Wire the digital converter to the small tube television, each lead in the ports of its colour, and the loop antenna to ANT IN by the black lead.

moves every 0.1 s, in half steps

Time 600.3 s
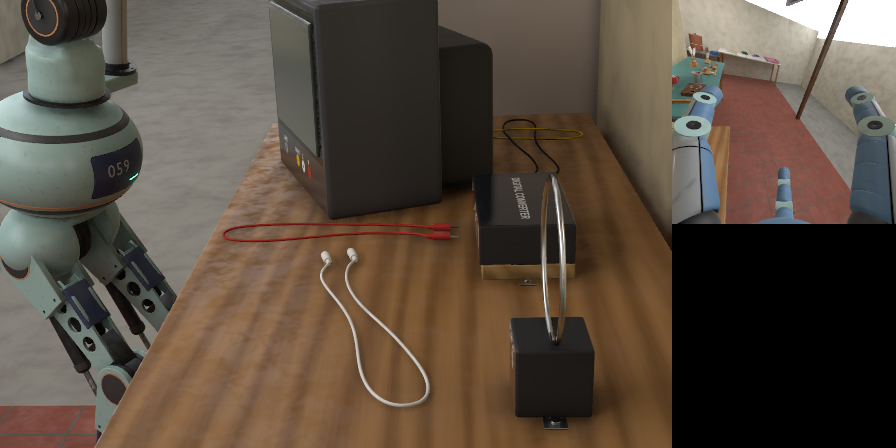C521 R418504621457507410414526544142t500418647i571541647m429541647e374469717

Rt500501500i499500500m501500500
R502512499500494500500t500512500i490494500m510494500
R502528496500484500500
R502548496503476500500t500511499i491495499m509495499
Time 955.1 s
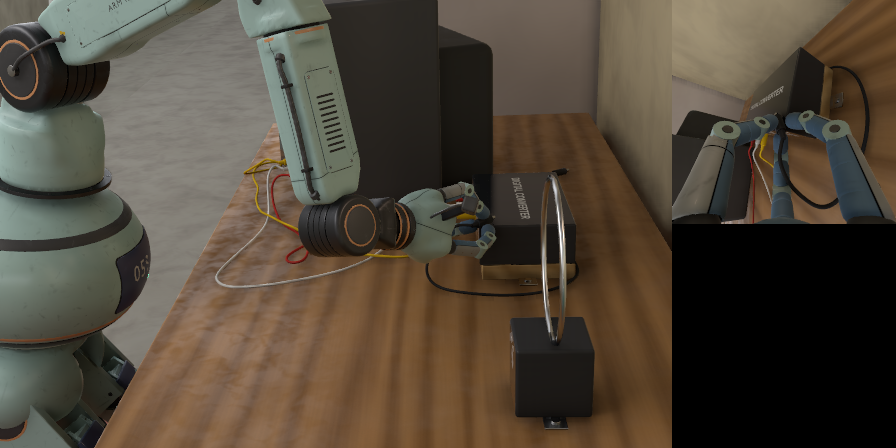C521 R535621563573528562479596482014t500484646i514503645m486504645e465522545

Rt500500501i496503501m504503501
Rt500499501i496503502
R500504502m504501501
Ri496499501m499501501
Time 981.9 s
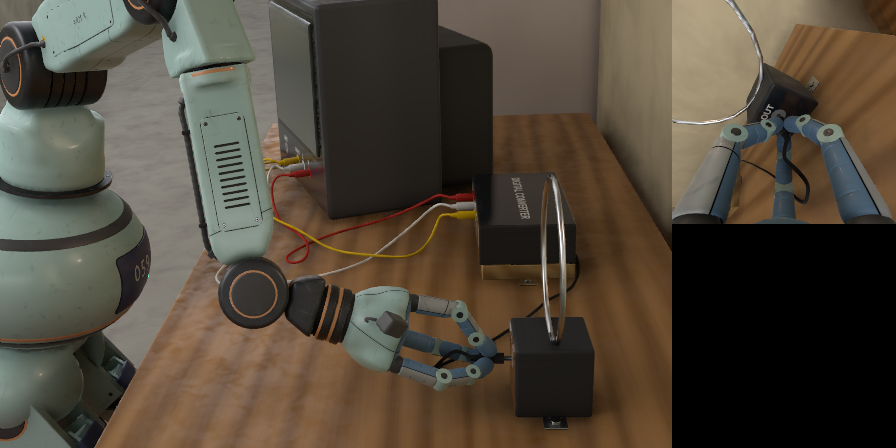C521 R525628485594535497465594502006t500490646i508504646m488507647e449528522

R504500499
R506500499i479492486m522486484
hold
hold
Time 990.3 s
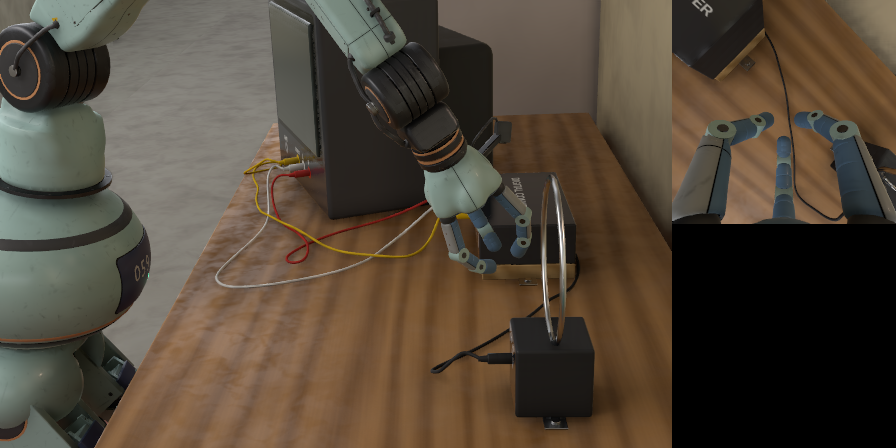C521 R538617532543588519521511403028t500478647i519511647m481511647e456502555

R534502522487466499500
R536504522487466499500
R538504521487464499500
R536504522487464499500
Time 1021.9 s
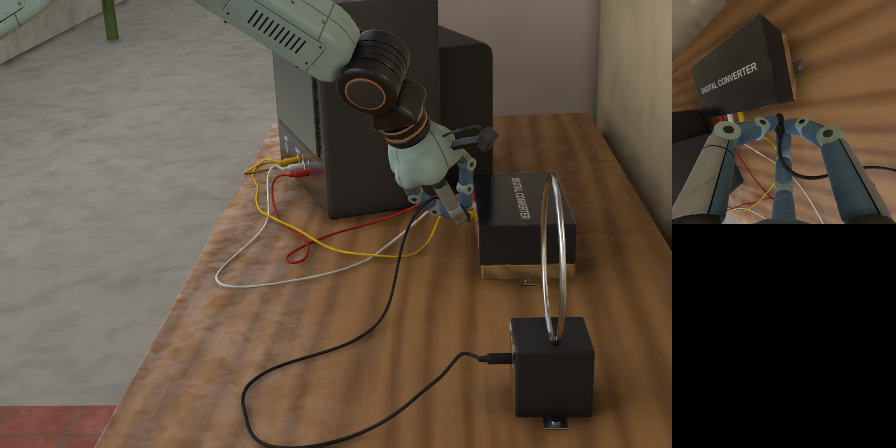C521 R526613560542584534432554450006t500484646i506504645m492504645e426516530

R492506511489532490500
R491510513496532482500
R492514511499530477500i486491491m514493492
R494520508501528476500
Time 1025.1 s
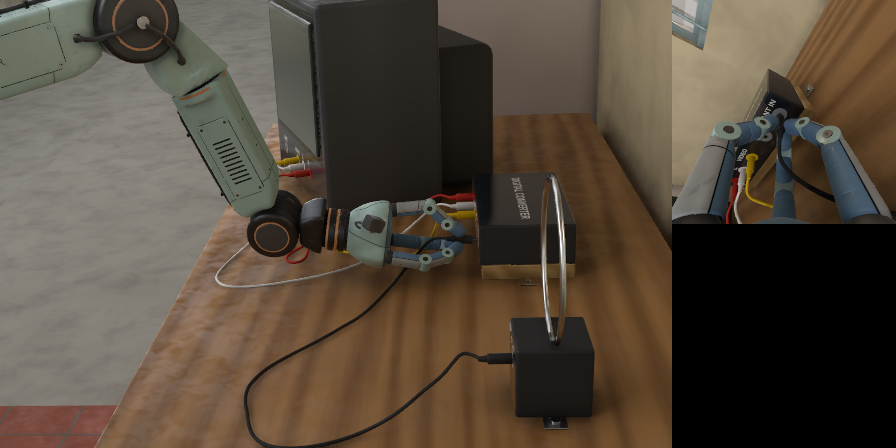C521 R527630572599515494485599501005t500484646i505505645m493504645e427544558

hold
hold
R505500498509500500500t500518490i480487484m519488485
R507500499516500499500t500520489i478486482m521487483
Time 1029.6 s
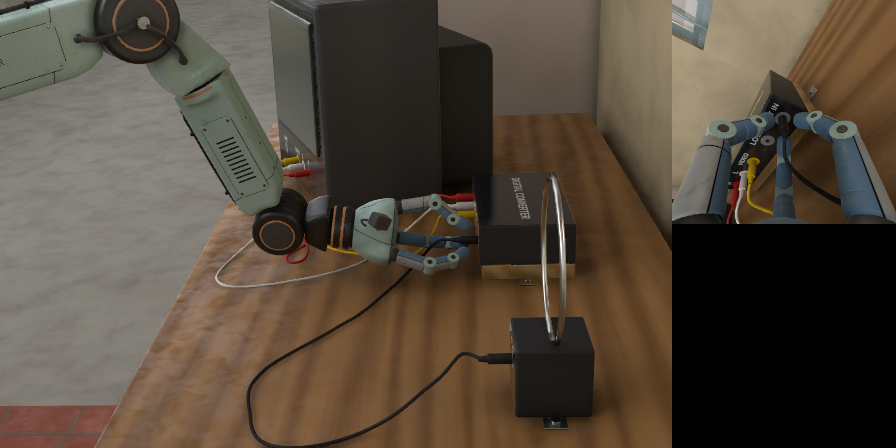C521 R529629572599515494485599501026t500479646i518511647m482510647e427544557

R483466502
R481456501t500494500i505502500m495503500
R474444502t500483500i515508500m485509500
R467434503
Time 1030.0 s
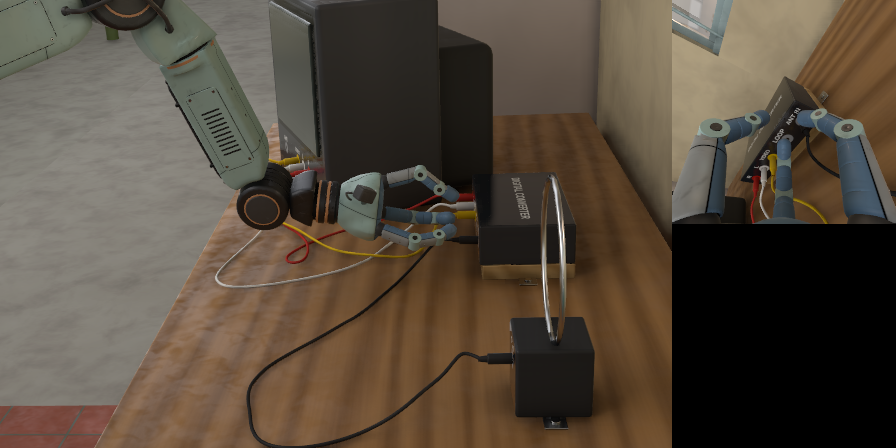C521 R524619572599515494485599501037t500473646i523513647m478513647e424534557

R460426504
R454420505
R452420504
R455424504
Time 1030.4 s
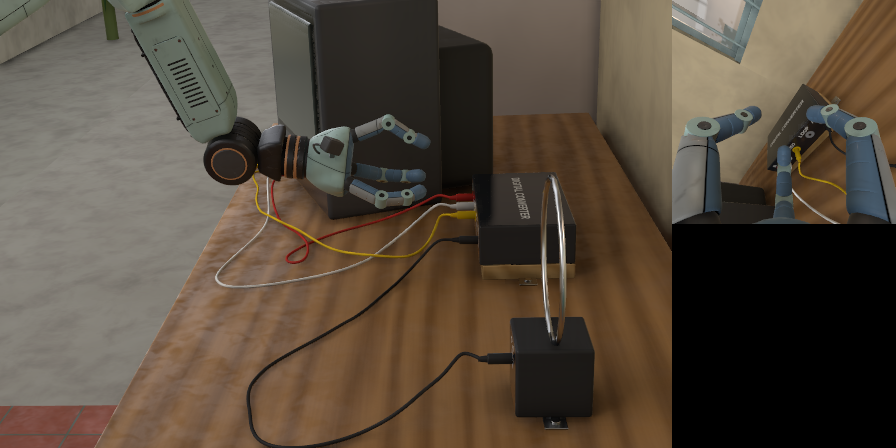C521 R513601573599515494485599501060t500462646i533519647m467519647e416517556

R464438504
R474454502
R486476502
R496492500
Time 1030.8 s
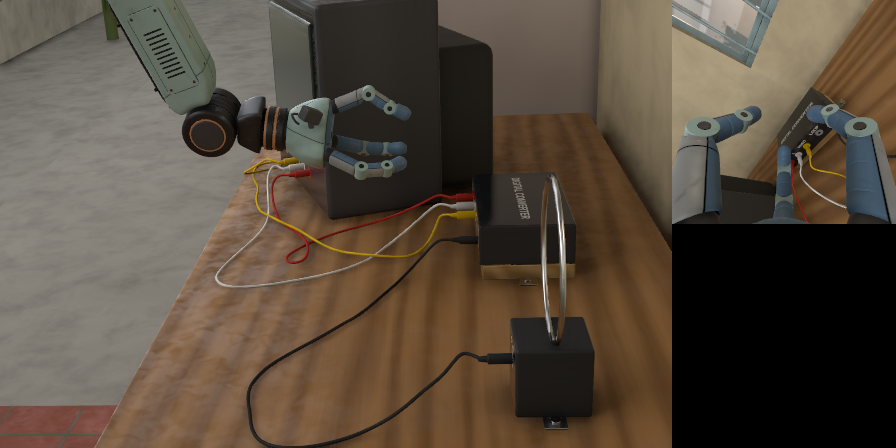C521 R508592573599515494485599501060t500462646i533519647m467519647e410507555

hold
hold
hold
hold
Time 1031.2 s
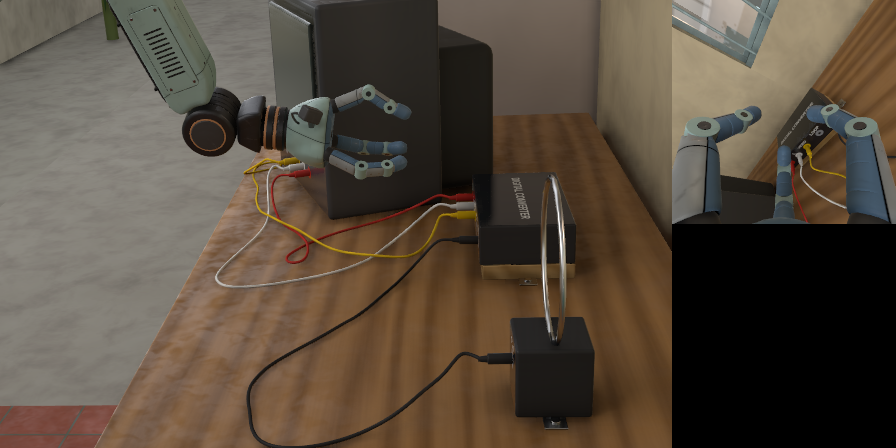C521 R508592573599515494485599501060t500462646i533519647m467519647e410507555

hold
hold
hold
hold
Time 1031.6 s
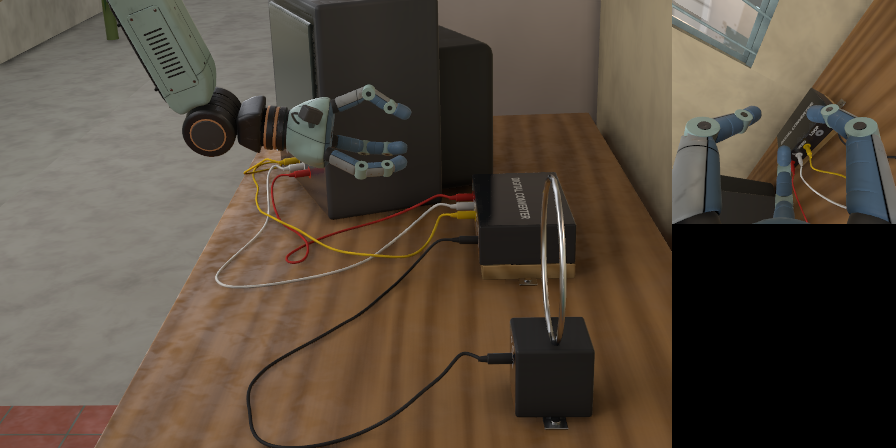C521 R508592573599515494485599501060t500462646i533519647m467519647e410507555

done
